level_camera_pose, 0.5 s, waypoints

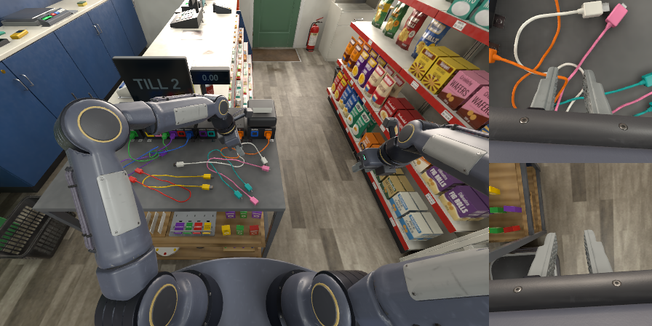R 382 495 367, 0 94 34, 100 0 1, 31. L -16 551 501, 33 94 7, 22 0 -98, 29. Base. Head 0 52. Camera 1505, 0 79 62, 100 0 0
R595624342500594534600500501031 L496638375533594507522500402029 B500500500 E500500

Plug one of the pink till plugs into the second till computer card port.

R596624342 L520639365532594488466500406032 E500499
